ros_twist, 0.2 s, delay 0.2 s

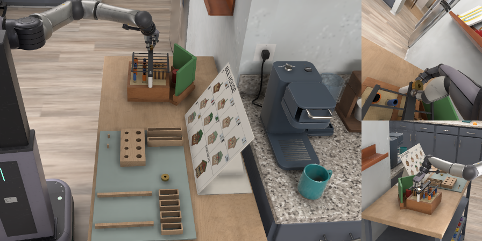R 267 -630 979, 0 0 -100, 84 -54 0, 19, tips 13 22 105, 21 54 106, 5 55 105, -8 36 46. Base. Camera -1289 -402 1897, 74 -19 -65, -19 -98 6

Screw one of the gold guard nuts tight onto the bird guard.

twist: {linear: {x: 0.001, y: 0.005, z: 0.000}, angular: {x: 0.00, y: 0.00, z: -1.98}}
gripper: {position: 0.004}
thumb: {thumb_x: 0.000, thumb_y: 0.000, thumb_z: 0.000}
index: {index_x: 0.000, index_y: 0.000, index_z: 0.000}
middle: {middle_x: 0.000, middle_y: 0.000, middle_z: 0.000}
ring: {ring_x: 0.000, ring_y: 0.000, ring_z: 0.000}
cmd_vel: {linear: {x: 0.000, y: 0.000}, angular: {z: 0.00}}
